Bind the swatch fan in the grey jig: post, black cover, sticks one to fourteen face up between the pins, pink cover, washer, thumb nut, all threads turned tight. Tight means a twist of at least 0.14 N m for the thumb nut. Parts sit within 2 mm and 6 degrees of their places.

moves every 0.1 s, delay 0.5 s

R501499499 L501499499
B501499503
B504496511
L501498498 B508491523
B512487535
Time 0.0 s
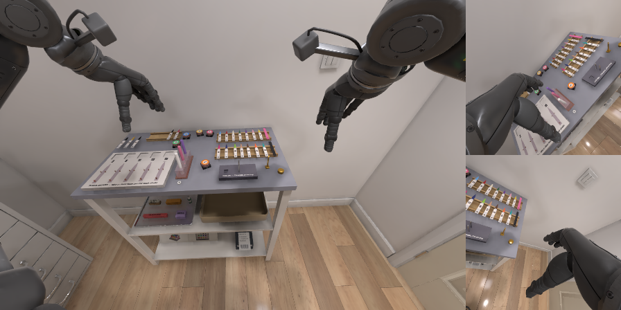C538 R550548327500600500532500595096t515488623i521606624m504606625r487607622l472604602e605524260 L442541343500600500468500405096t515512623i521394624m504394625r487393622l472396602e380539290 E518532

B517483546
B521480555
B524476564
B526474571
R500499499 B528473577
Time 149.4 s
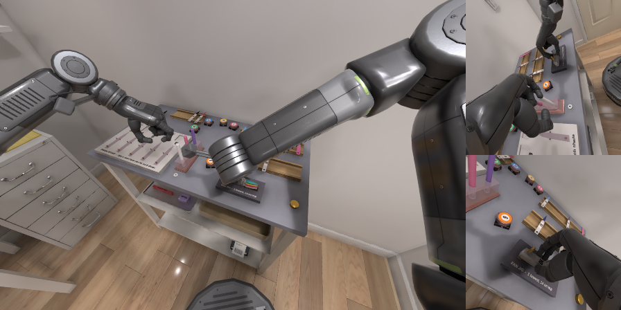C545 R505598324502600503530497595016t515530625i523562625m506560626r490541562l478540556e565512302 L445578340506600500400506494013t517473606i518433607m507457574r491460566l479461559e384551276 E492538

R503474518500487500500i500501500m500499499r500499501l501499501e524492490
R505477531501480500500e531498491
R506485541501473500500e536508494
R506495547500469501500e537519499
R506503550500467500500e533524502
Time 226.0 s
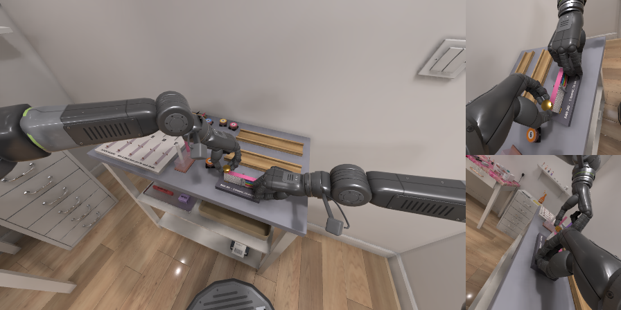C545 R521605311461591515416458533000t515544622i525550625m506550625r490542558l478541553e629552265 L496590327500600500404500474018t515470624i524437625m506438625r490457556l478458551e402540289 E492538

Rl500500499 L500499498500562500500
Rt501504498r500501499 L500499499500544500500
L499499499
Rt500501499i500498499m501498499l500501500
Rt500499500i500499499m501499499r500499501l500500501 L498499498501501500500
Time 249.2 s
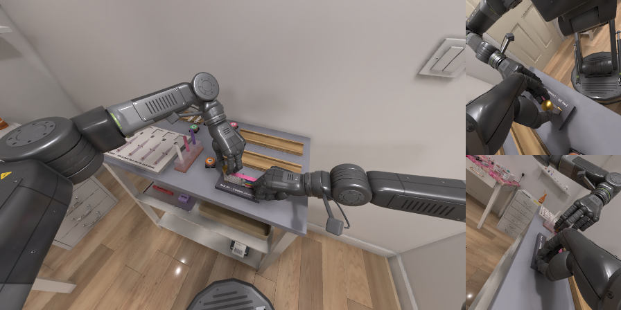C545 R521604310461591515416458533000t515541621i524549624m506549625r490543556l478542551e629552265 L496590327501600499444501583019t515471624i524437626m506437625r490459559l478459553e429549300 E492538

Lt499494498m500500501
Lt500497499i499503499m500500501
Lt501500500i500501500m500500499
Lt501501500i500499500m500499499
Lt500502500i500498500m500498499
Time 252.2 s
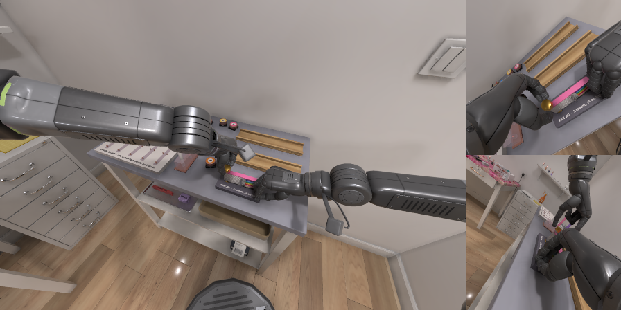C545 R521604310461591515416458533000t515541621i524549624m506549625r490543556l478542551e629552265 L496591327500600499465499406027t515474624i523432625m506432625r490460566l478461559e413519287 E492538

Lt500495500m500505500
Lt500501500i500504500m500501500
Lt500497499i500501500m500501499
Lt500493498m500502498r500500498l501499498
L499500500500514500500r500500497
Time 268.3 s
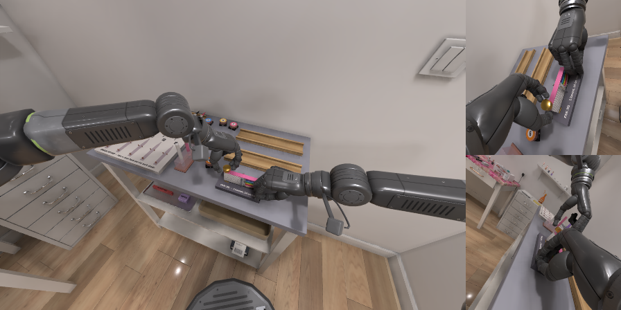C545 R521604310461591515416458533000t515541621i524549625m506548625r490543556l478542551e629552265 L496591327500600500413500451028t515475624i524432626m506432625r490460566l479461559e401540289 E492538

Lt500496500i499506500m500505500
Lt500501500i499500500m500502500
Lt501493499i499503499m500502499l500499499
L499499499500500500500t502485496i499506498m500505498r500500497l501499498
Lt502480494i499509497m500508496l501499497
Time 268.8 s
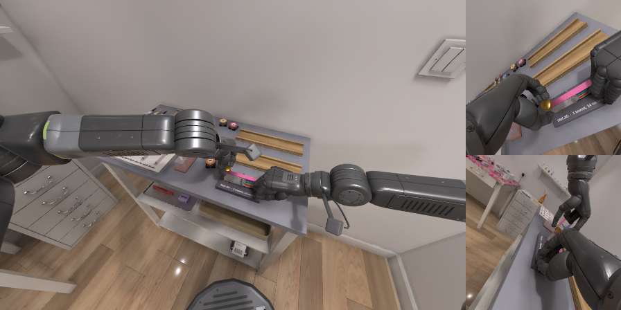C545 R521605310461591515416458533000t515541621i524549625m506548625r490543556l478542551e629552265 L496591327501600500473500404026t515474624i524433626m506433625r490460566l478461560e410540293 E492538

Lr500500497
L500500499t501482494i498511496m499510496r500500497l500500498
Li498511497r500500497l500500498
L499501499500503500500i498510497r500500497l500500498
L499500499500510500500r500500497l500499498
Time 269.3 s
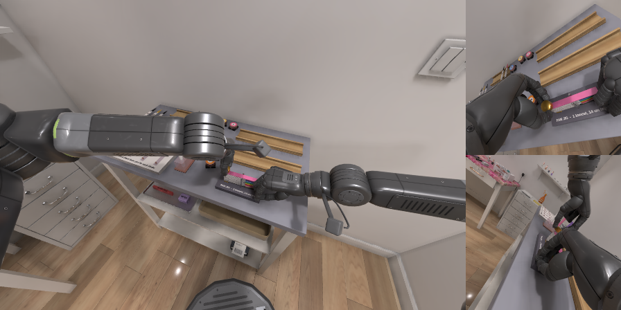C545 R521605310461591515416458533000t515541621i524549625m506548625r490543556l478542551e629552265 L496591327500600500483500401019t515471624i524437625m506437625r490460565l479461559e412539294 E492538

L498500499500517500500
L499500500500521500500r500499498l500499498
L499500500500522500500e484503493
L499500500500522499500
L499500499500518499500t498482494m500508497r499499499l500499498
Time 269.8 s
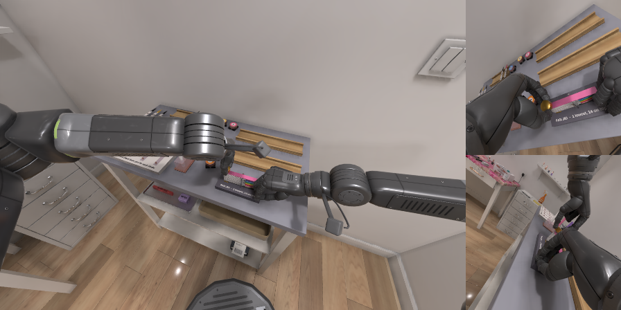C545 R521605310461591515416458533000t515541621i524549625m506548625r490543556l478542551e629552265 L496591327500600500481500402017t515470624i524438625m506438625r490460560l479460554e412540294 E492538

L499500499
L499499499501504500500
Lt497482494i499511496m501507497r500498499
hold
hold
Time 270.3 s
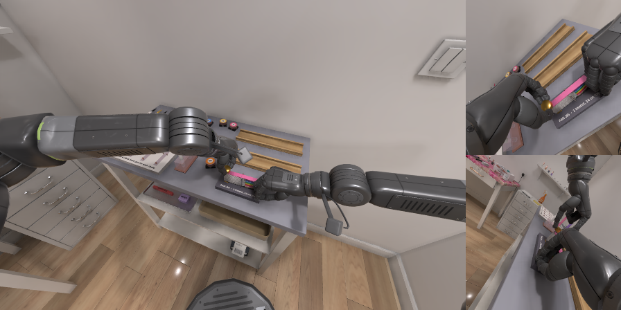C545 R521605311461591515416458533000t515541621i524549625m506548625r490543556l478542551e629552265 L496591327500600500450500414016t518470624i523438625m505439624r491459557l478459552e406542292 E492538

hold
L499500499t496482494i498511497
L499500498
L499500498499500500500
hold
hold
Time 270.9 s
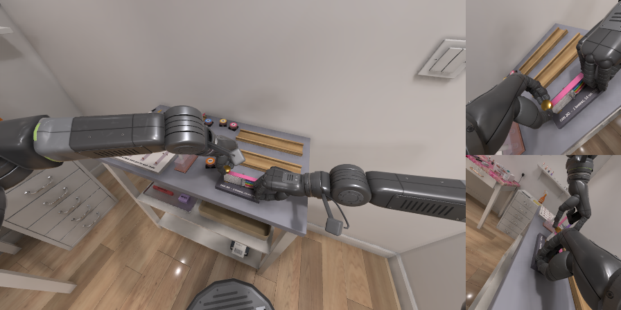C545 R521605311461591515416458533000t515541621i524549625m506548625r490543556l478542551e629552265 L496592327500600501445501417017t517470624i524438625m507439625r490457556l478458550e404543291 E492538

hold
Lt499490497i499507498m500504499
Lt500499500i500501500m500501500
Lt500501500i500499500m500499500
Lt500501500i500498500m500498500
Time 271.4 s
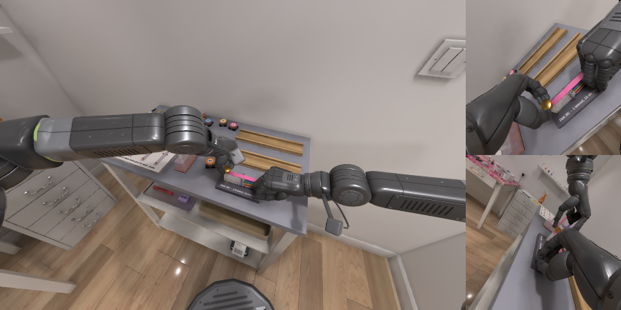C545 R521605311461591515416458533000t515541621i524549625m506548625r490543556l478542551e629552265 L496592327500600500445500417016t514469624i524437626m507439624r490457556l478458550e404543291 E492538

Lt500501500i500498500m500498500
Lt500502500i500498500m500497500
Li500498500
Lt500501500
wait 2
L500499499501490500500e505506504
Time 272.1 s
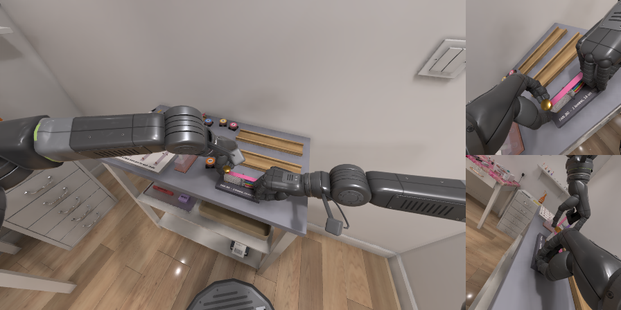C545 R521605311461591515416458533000t515541621i524549625m506548625r490543556l478542551e629552265 L496592327500600500445500417021t514472624i524434626m507436625r490457556l478458550e404543291 E492538

L500498499500468500500e520504511
L500497499500458500500t501496500i499507499m500504500r500503510l501503509
L500497499501470500500
Lt501496501i500505500m500504501
Lt501494498i500501499m499501499
Lt502486496i499505498m499504497r500499498l500499498
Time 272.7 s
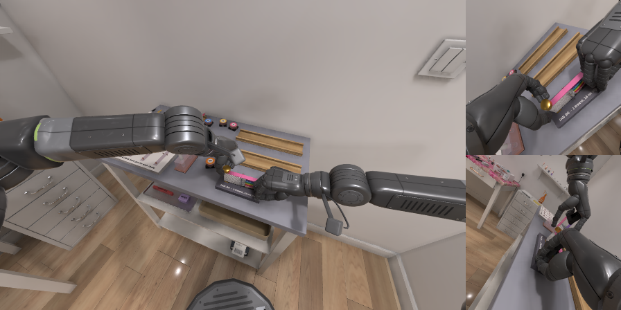C545 R521605311461591515416458533000t515541621i524549625m506548625r490543556l478542551e629552265 L496592327500600500447500415025t514473624i524433626m507434625r490457556l478458550e404543291 E492538

Lt502481493i498508497m499507496r500500497l501500497
Li498509497m500508496r500500497l501500497
L500500499t502483495i498511497m500509497r500500497l501500498
L500500499500503500500r500500497l500500498
L499500499500511500500r500500497l500500498
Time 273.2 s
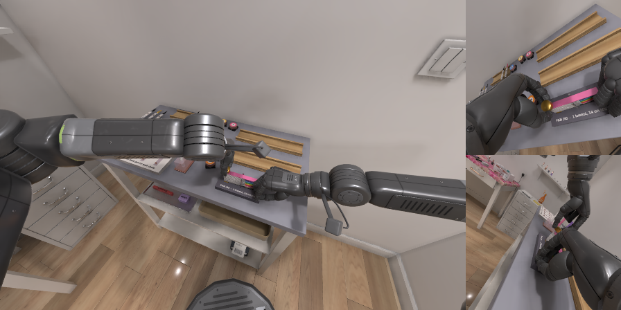C545 R521605311461591515416458533000t515541621i524549625m506548625r490543556l478542551e629552265 L496591327500600501483501401019t514471625i524437626m507437626r490460566l479461559e412543295 E492538

L498499499500517500500t502482494i499509497r500500497l500500498
L498500499500521500500
L499500499500521499500t501482494r500499498l500499498
L499499499500522499500
L499499499500518499500
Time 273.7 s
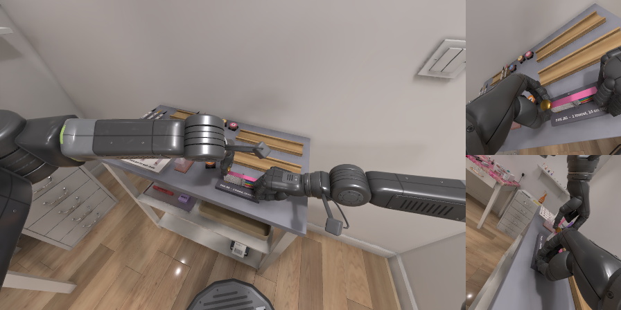C545 R521605311461591515416458533000t515541621i524549625m506548625r490543556l478542551e629552265 L496592327500600500482500402017t515469624i523437625m506437625r490460561l479461555e412543295 E492538

L499499499500511500500t499482494m500506497r500499499l500499499
Lt499485495m500504498
Lt499483495i498511497r499499499l500499499
Lt499482494r499499499
hold
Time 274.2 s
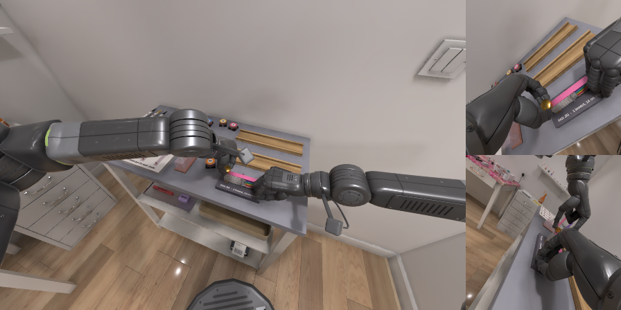C545 R521605311461591515416458533000t515541621i524549625m506548625r490543556l478542551e629552265 L496592327500600500453500412016t516469624i524437625m506439624r490459558l479460552e405546292 E492538

Lt499487496i499509497m500504499
Lt500496499i500503499m500501500
Lt500501500i500499500m500499500
Lt500501500i500499500
Lt500502500i500498500m500498500
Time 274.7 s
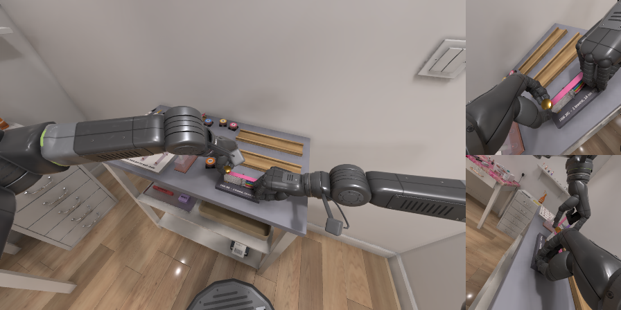C545 R521605311461591515416458533000t515541621i524549625m506548625r490543556l478542551e629552265 L496592327500600500444500417016t515468624i524436626m506439624r490458556l478458551e404547291 E492538

Lt500502500i500498500m500498500
Lt500502500i500498500m500497500
Lm500498500
L500499499500496500500
L500499499500478500500
L500498499500459500500t500498500i500503500m500500501r500502510l501503509e527486512
L500497499501463500500t500496500i500506500m500503501
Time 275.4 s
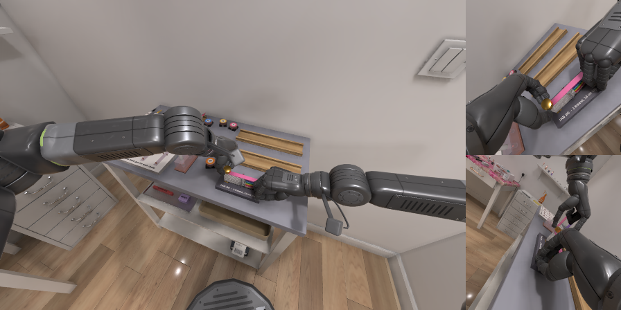C545 R521605311461591515416458533000t515541621i524549625m506548625r490543556l478542551e629552265 L496592327500600500444500417021t515471624i524433626m506437624r490458556l478458551e404547291 E492538

L500497499501480500500i500506500
Lt500501500i499505500m500505500
L498499499500499500500t501494499i499503499m500502499l500499500
Lt501485496i499506498m500504498r500500497l500500498
Lt502478493i499508497m500506497l501500497
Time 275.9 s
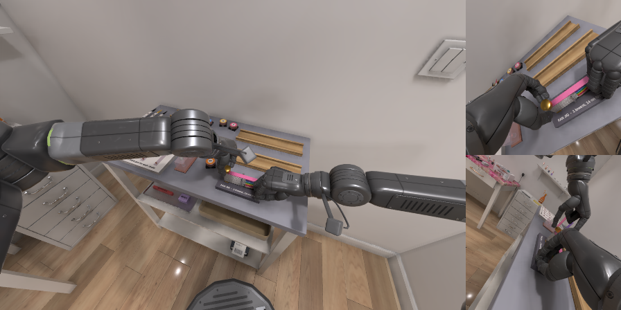C545 R521605311461591515416458533000t515541621i524549625m506548625r490543556l478542551e629552265 L496592327500600500474500403022t515472624i524434626m506434625r490460562l479461556e411543294 E492538

L500500499m500508496r500500497l501499497
L499501499500501500500t502481494i498511497m500510496r500500497l501499497
L499501499500507500500
L499500499500515500500m499510496r500500497l500500498
L499499498500520500500
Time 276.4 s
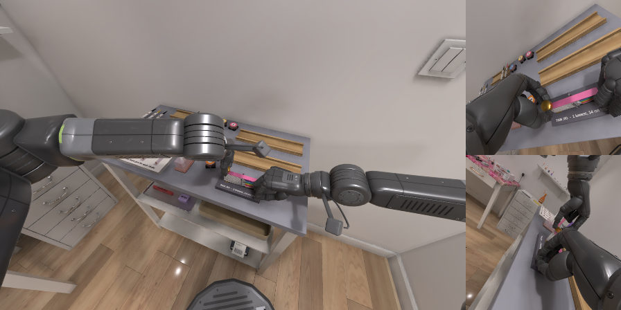C545 R521605311461591515416458533000t515541621i524549625m506548625r490543556l478542551e629552265 L496591327500600500483500401017t515469624i524437626m506437625r490460564l479461558e412543295 E492538

L498499499500521500500i498509497m499509497r500499497l500500498
L498499499500521500500
L499499499500520499500t499482494m500507497r500499498l500499498
L499499499500515499500
Lt497483494i499511496r500499498
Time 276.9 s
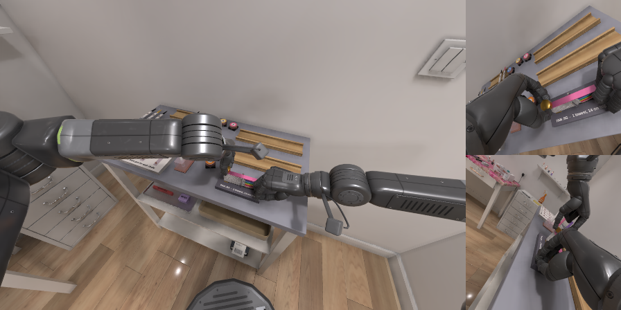C545 R521605311461591515416458533000t515541621i524549625m506548625r490543556l478542551e629552265 L496592327500600500472500404016t516469624i524438626m506437625r490460560l479460554e409544294 E492538

L499499499500502500500t496483494l500499499
Lr500499499
Lt496482494
Lt497483494i498511497m500506498
Lt499492498i499505499m500503499
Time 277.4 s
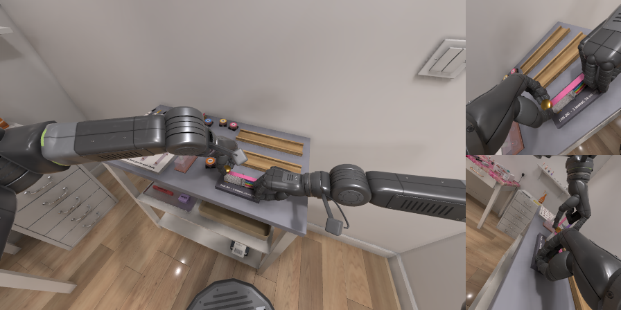C545 R521605311461591515416458533000t515541621i524549625m506548625r490543556l478542551e629552265 L496592327501600500446501416016t518469624i523436626m506439625r490459557l478459552e404547291 E492538

Lt501500500i500499500m500499500
Lt500501500
Lt500502500i500499500m500498500
Lt500502500i500498500m500498500
Lt500503500i500497500m500497500
Lt500502500
hold
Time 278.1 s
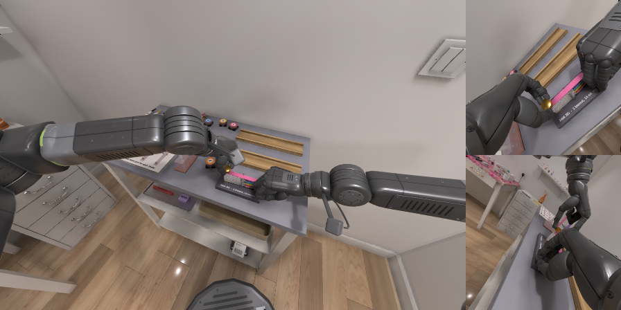C545 R521605310461591515416458533000t515541621i524549625m506548625r490543556l478542551e629552265 L496592327500600500445500417018t518469624i524435626m506438625r490458556l478458551e404547291 E492538

hold
L499499499500499500500
L499499499500484500500e509492504
L498498499500463500500
L499497499500460500500t499500500m500499500r500502502l500501502
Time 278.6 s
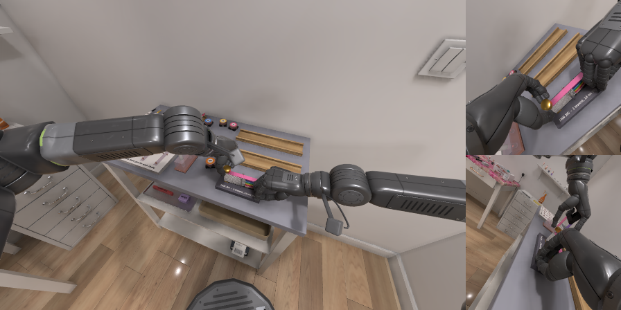C545 R521605311461591515416458533000t515541621i524549625m506548625r490543556l478542551e629552265 L496592327500600500445500417025t518473624i524432626m506434625r490458556l478458551e404547291 E492538

L499498499501475500500t498501500r500501504l500501503
Ri499497499 Li500501500l501502506
Lm501499500r500501506l501501504
L499499499500500500500t499500500l500500503
L499499499500499500500t499500500r500501505l500500502
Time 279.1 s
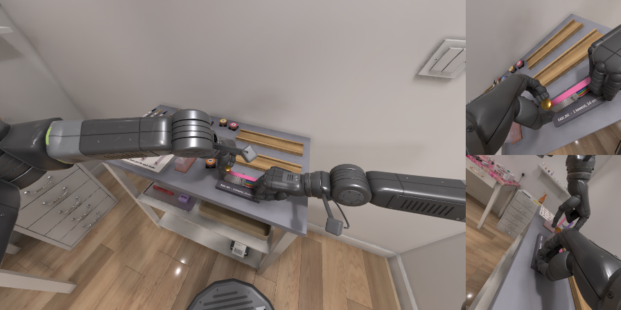C545 R521605311461591515416458533000t515541621i524549625m506548625r490543556l478542551e629552265 L496591327501600500470500405025t518473624i524431626m506434625r490458556l478458551e407545293 E492538

L499499499500495500500r500500502
L499499499500493500500t500497500i499506499m500502500r500500502l501501502
L499499499500494500500t500495500i499507499m500504500
Lm500504501
Lt500501500i500500499m500504501
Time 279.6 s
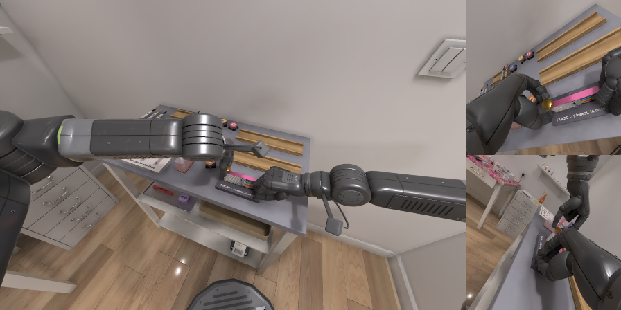C545 R521605311461591515416458533000t515541621i524548625m506548625r490543556l478542551e629552265 L495591327500600501483501401026t515474624i524432626m507433625r490460564l478460558e411543295 E492538

Lt500498499i500501499m500499500
Lt501486496i499507498m499504497r500499498l500500499
Lt502475492i498513497m499509496r500500497l500500497
Lt504470488i497517494m499512494r500500497l501500497
Lt504472489i497518494m500511495r500500497l501499497
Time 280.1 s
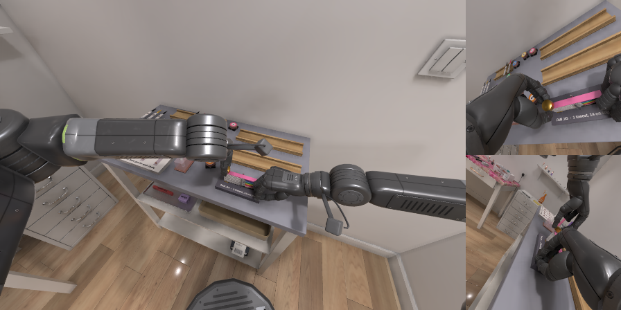C545 R521605311461591515416458533000t515541621i524549625m506548625r490543556l478542551e629552265 L495591327500600501490501400021t515472625i524436626m507436625r490460566l479461559e413543295 E492538

L500500499t503480493i498515495m500507497r500500497
L500500499500502500500t502482494i498514496m500506498r500500497l500500498
L499500499500509500500t502483494i498513496r500500497l500500498
L498500499500516500500t502484495m500505498l500500498
L499500499500520500500t502485495i498512496r500499497l500499498e483501493
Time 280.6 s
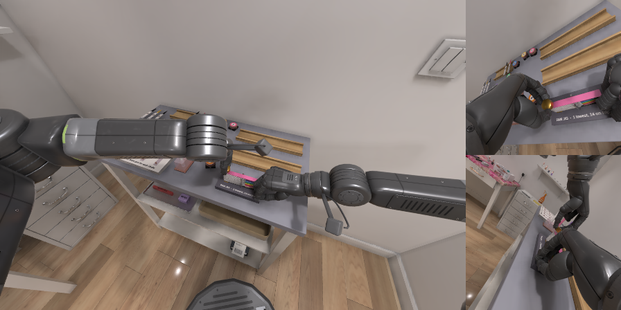C545 R521605311461591515416458533000t515541621i524549625m506548625r490543556l478542551e629552265 L495591327500600501490501400016t515468624i523436626m506439624r490460563l479461556e413543295 E492538

L499500499500521500500t501483495i498513496l500499498
L499500500500521500500t500481494i498514496m500506498
L499500500500522500500t499478492i498516494m500507497r499499499l500499499
L500500500500522500500
L500499499500520499500t501480493m500503499r499499499
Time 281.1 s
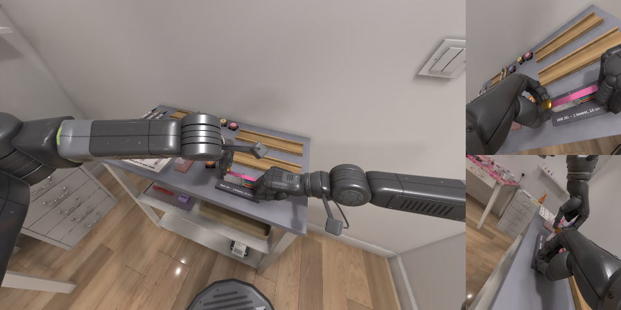C545 R521605311461591515416458533000t515541621i524549625m506548625r490543556l478542551e629552265 L495592327500600501477501403016t516469624i524436626m506439624r491460559l479460553e411544294 E492538

L499498499500513499500t502481493i498515495m500500501r500498499
Lt501487496i498511497r500499500
Lt499496499i499503499m500500499r500501500
Lt499501500i500500499m500500499
Lt499501500i500499500m500499500
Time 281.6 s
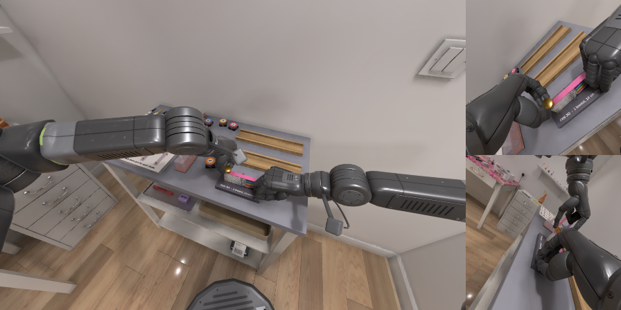C545 R521605310461591515416458533000t515541621i524549625m506548625r490543556l478542551e629552265 L495592327500600500445500416012t515467624i524436625m506444622r490458557l478459551e404546291 E492538

Lt499501500i500499500m500497500
Lt500502500i500498500
Lt500503500i500498500m500496500
hold
Li500501500
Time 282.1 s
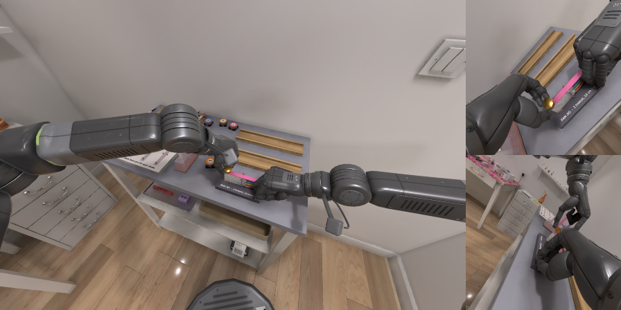C545 R521605310461591515416458533000t515541621i524549625m506548625r490543556l478542551e629552265 L495592328501600500439501421015t515469624i524434625m506444622r490459556l478459551e402547291 E492538

Li500501500
L499499499500496500500
L499499498500481501500m500501500
L499498498500466501500
L499498498500455500500e530486513
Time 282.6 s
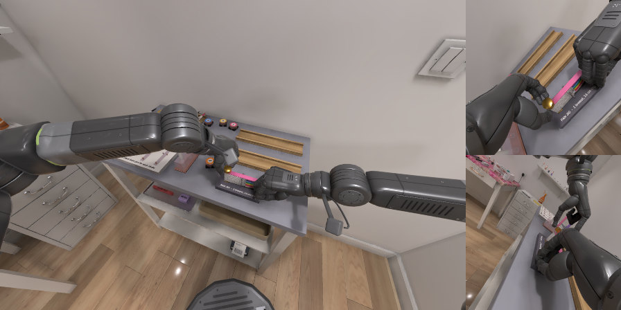C545 R521605311461591515416458533000t515541621i524549625m506548625r490543556l478542551e629552265 L495592327501600500439501421022t515472624i524432625m506439622r490459556l478459551e402547291 E492538

L499498498500457500500t500497500i500504500m501498503r500501510l501502508
L499498498501471500500t500496500i500505500m501499503
Lt500496500i500505500m500501502
Lt501494499i499504499m500501500r500500501
Ri499498499 Lt503483495i498509497m500506497r500499498l500500498
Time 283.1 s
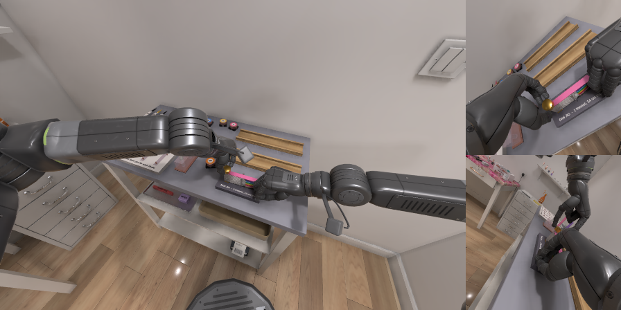C545 R521605311461591515416458533000t515541621i524548625m506548625r490543556l478542551e629552265 L495591327500600500470500405021t515472624i524433625m506439622r490459556l478459551e409544293 E492538

Lt504473490i498513495m499510495r500500497
Lt504477491m499509495r500500497l501500497
L499500499t503485496i498512497m500504499r500500497
L499501499500501500500t503488496i498514496m501501500r500500497l501499498
L499501499500508500500r500500497l500500498
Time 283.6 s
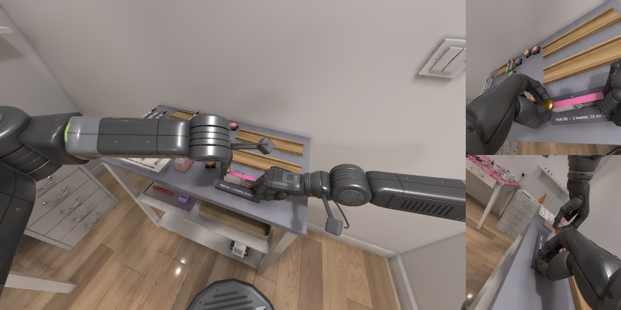C545 R521605310461591515416458533000t515541621i524549625m506548625r490543556l478542551e629552265 L495591327500600501495501400018t514470624i524435626m506439625r490460566l479461559e414542295 E492538

L499500499500515500500t502488496i498513496m500501500l500500498
L499500500500520500500r500499497l500500498
L499500500499520500500t503487496i497513496l500499498
L499500500499520500500t503490497i498511497m500498501r500499498e484502493
L500499499500520499500m500501499r500499498l500499499
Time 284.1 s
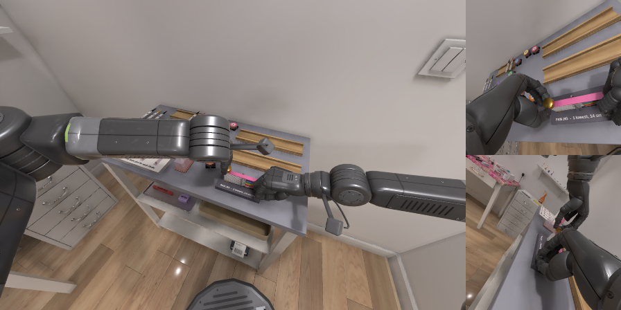C545 R521605311461591515416458533000t515541621i524549625m506548625r490543556l478542551e629552265 L495591327500600501492501400013t514467623i525434626m506443623r490460560l479460555e414542295 E492538

L500499499500521499500t502489497l500499499
L500500499500521500500t501486496i498513497m500503499r499499499
L499499499500520500500t501485495i498514496r499499499
L500499499500518500500t502484495m500502500
L499499499500512499500t501485495i498513496
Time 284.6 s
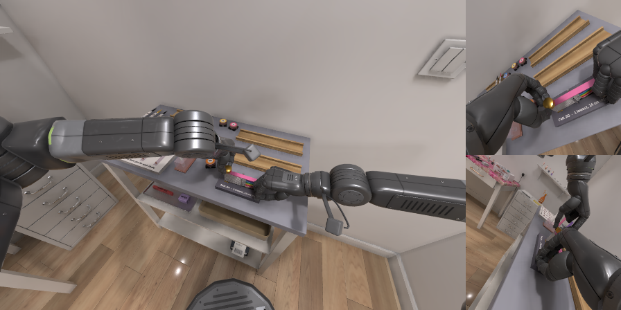C545 R521605311461591515416458533000t515541621i523549625m506548625r490543556l478542551e629552265 L495592328500600500461500408014t515467624i524434626m506443624r490459557l479459552e407544292 E492538

Lt500490497i499509498
Lt499497499i500503499m500499500
Ri499497499 Lt499501500i500499500
Lt499501500i500499500m500498500
Lt500502500i500499500m500497500
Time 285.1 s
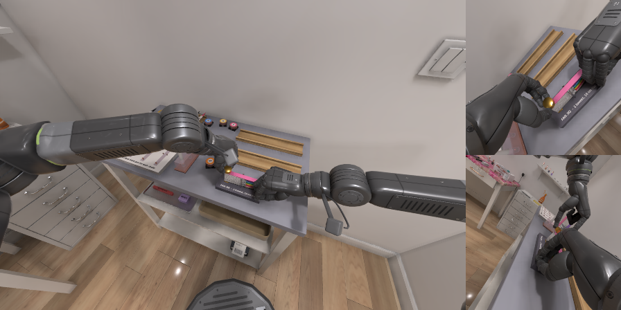C545 R521605311461591515416458533000t515541621i523549625m506548625r490543556l478542551e629552265 L495592328500600500437500422012t516467624i524435626m506445623r490458556l478458551e403547291 E492538

Lt500502500i500498500m500496501
Lt500506500i500495499m500489501r500501502l500501501
Lt499506500m500486502r500501504l501502503
Lt499505501i500499500m501488502l501502505
Rt500499501 Lt500503500m500495501r500501506
Lm500500501
Lt500501500m500501500r500501505l500500502
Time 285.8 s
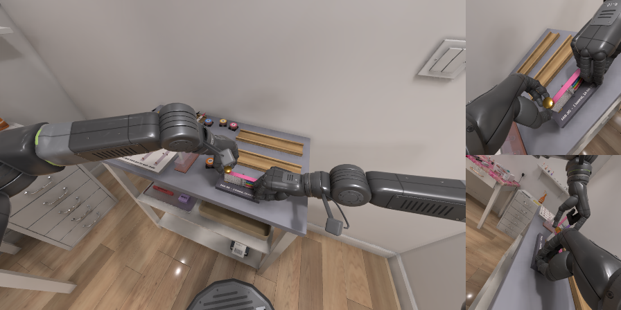C545 R521605311461591515416458533000t515541621i523549625m506548625r490543556l478542551e629552265 L495592328501600500435501424017t516469624i524432626m506443623r490458556l478458551e402547290 E492538

Lr500500502
Lr500500502l500500502
hold
Ll500500502
R502497496 L499495499l501500501
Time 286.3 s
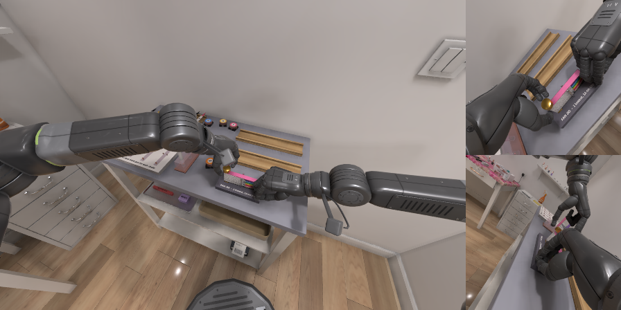C545 R521605311461591515416458533000t515541622i523549625m506548625r490543556l478542551e629552265 L495592328501600500435501424032t515476624i524429626m506429625r490460563l479461556e402547290 E492538

R506493490t500499500 L499490499
R507487489t500497500i500501500m500501499r500500501l500500501 L500483499
R505483492t499490501i502512502m500512501r500500503l501499504 L500478498
R504477498t499482503i502522502m501525503r500499506l501498507 L495480500500503500500t500504500i499496499m500496500
R506471503499500498500t499482502i500519501m500518501r500498505l500499504 L487486502500506500500
R516467510498500494500t500489501i499513499m500514500r500499503 L472490506500512500500i500497500
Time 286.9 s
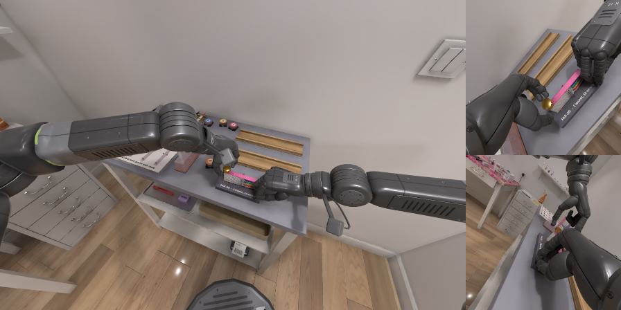C545 R522604310461591515416458533000t515540622i523549625m506548625r490543556l478542551e629552265 L495591328501600500435501424032t515477624i524429626m506430625r490460566l479461559e402547290 E492538

R529469515496500490500i499507499r500500502l500500502 L458489508501518499500e469506479
R542471520495500486500t501499500r500500502 L446487511501523499500e464509474
R550473523494500484500r500500502 L441486512501526498500
R553474525494500483500 L440486512501527498500
R552476526493500483500r500499501l501499501 L439486513501528498500
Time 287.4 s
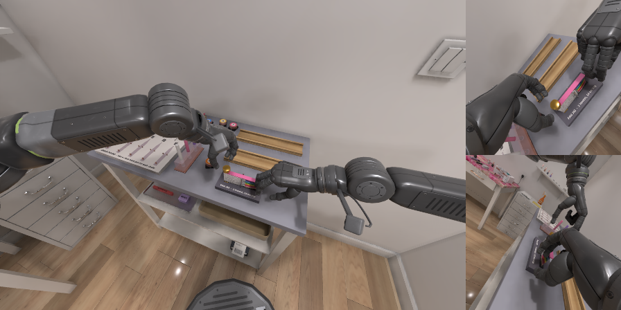C545 R525595308462591515415459534033t514522624i524569626m507569626r490541562l478540557e631552258 L493584328500600500431500427039t515480624i523426625m506426625r490460566l479461559e400544289 E492538

R544480522494500486500r500499501 L441487512501527499500
R532485517496500489500 L443487512501526499500
R520491510498500493500r500500501 L452489510501522499500e501500501
L464491507500517499500e503497503
L479495503500510500500
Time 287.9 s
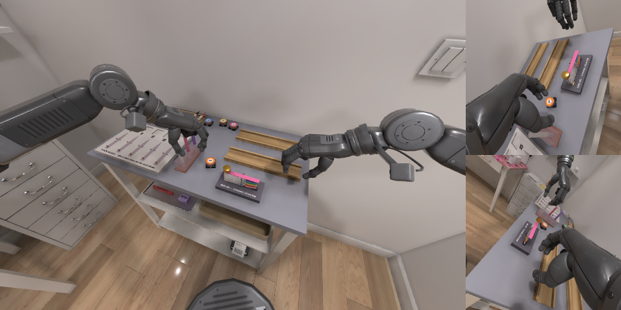C545 R547582318484598506409482536040t515519624i524574625m507575626r490541565l478540559e633550254 L468578334503600501409503458040t515481624i524425626m506426625r490460566l479461559e386549279 E492538

hold
L498498500
hold
hold
hold
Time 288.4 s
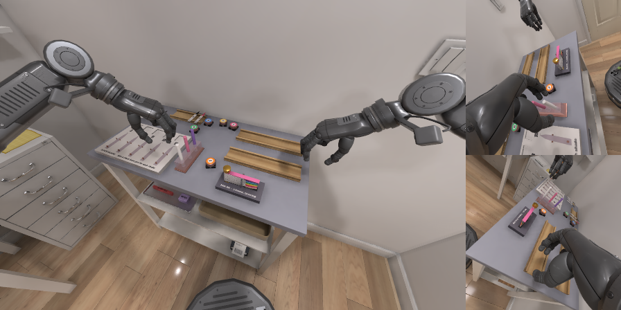C545 R560577323496600501407496537040t515519624i524574625m507575626r490541566l479539559e631547258 L445573339506600500400506493040t515481624i524425626m506426625r490460566l479461559e385551277 E492538

hold
hold
hold
hold
hold
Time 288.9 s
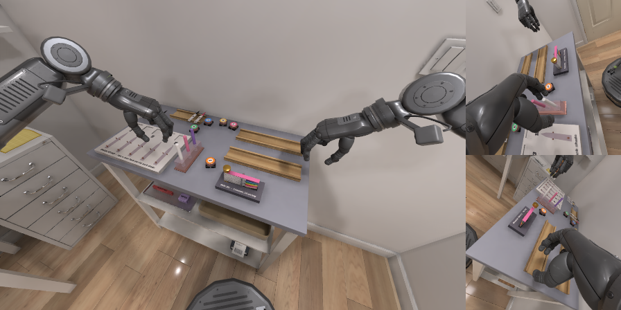C545 R560577323496600501407496537040t515519624i524574625m507575626r490541566l479539559e631547258 L445572340506600500400506494040t515481624i524425626m506426625r490460566l479461559e385551277 E492538

hold
hold
hold
hold
hold
